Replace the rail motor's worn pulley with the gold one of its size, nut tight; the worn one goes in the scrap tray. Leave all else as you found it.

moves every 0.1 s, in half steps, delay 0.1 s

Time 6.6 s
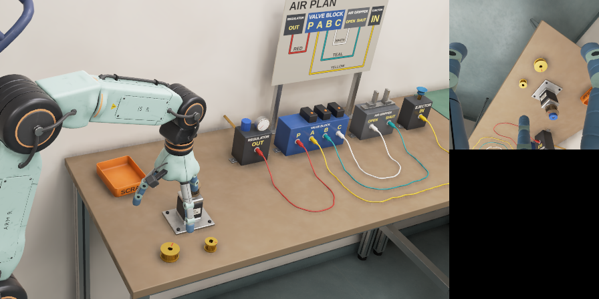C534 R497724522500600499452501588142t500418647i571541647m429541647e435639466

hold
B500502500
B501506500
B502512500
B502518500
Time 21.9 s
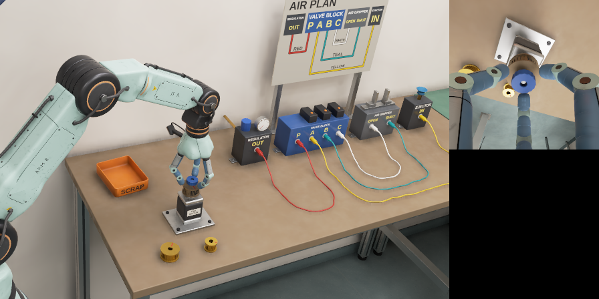C534 R507757591500600500597500526044t500470647i526515647m474515647e449661535

R500500500499602502500
R500500500500600500500
R500500500500602500500
R500500500502604501500
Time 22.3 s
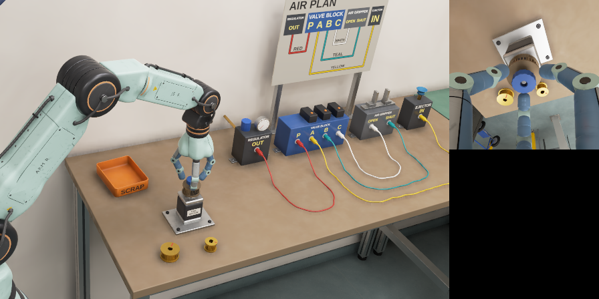C534 R507757591500600500587500451044t500470647i526515647m474515647e449661535

R500500500502598501500t500506500i496497500m505497500
R500500500500582500500
R500500500500562500500t500506500i496497500m505497500
R500500500500540500500t500504500i496497500m504498500
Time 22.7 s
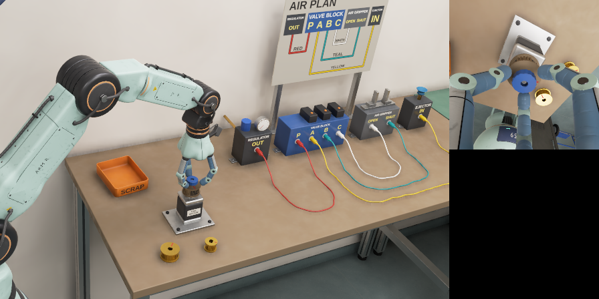C534 R507757591500600500533500406036t500475647i523513647m477513647e449661535

R500500500500520500500t500504499i496498499m505498499
R500500500500508500500t500510496i488493495m513493494
R500500500500500500500t500511495i488493494m513492493
R500500500500482500500t500508497i491495496m510493495
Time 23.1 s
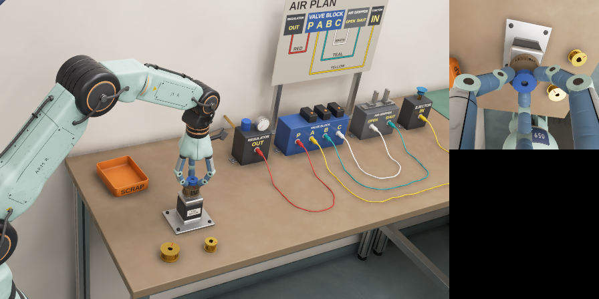C534 R507757591500600500514500401027t500479646i519510646m482511646e449661535

R500500500500460500500t500507497i492496496
R500500500500432500500i493495497m509495496
R500500500498408499500i494495497
R500500500499396497500
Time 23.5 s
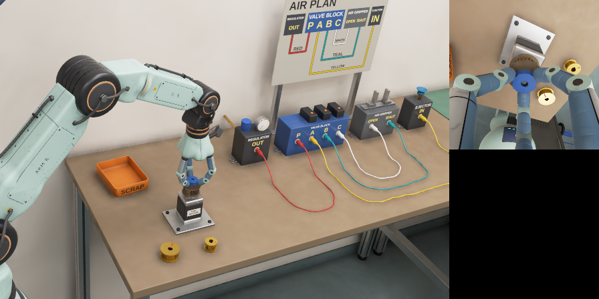C534 R507757591500600500542500409027t500479646i518511646m481510646e449661535

R500500500501394498500t500508497i492494496m511495495
R500498500500396500500t500509496i490493495m512493494
R502500501500396500500t500510496i490492495m513493494
R502500501500394500500
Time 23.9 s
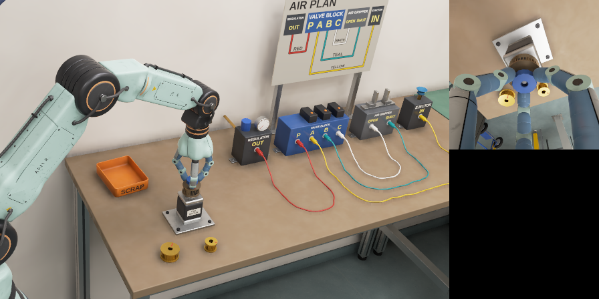C534 R507757591500600500594500466027t500479646i518511646m481510646e449661535

R500498500498394499500
R500500500499396497500
R502500501501398498500
R502498501500398500500
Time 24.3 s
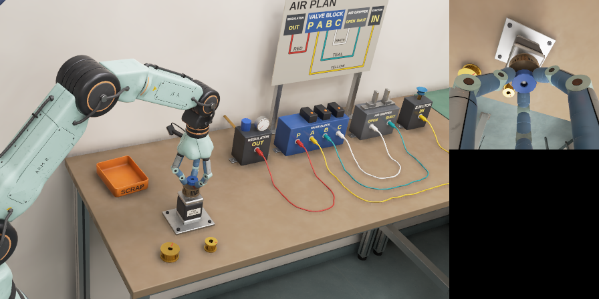C534 R507757591500600500590500545026t500479646i518511646m481510646e449661535

R502500501500396500500
R499500502500394500500t500509496i491493495m512495494
R499498502499396497500
R499500502499396497500
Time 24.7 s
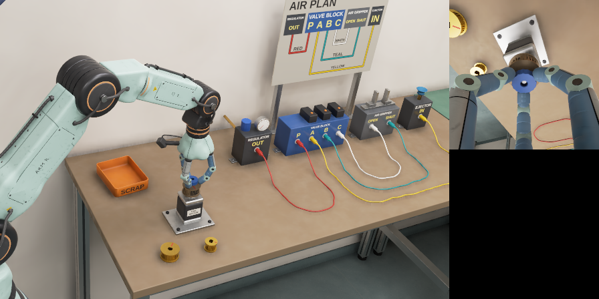C534 R507757591499600500531500595026t500479646i518510646m482510646e449661535

R500500500500396500500
R500498500500396500500t500511496i490492495m513494494
R500498500501396498500t500512495i489492494m514493493
R499498502501396498500i488491494
